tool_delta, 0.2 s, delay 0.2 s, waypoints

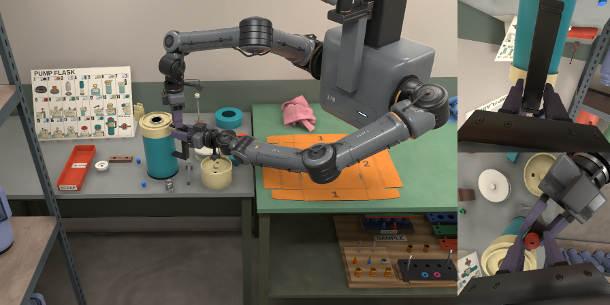R -204 886 1483, 0 100 0, 27 0 -96, 36. L -203 926 1482, -85 8 52, -52 0 -85, 38. Base. Camera 1876, -2 57 82, 100 3 0

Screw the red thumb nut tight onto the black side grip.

R500500500500500588486 L501500501500500500484 B500500500
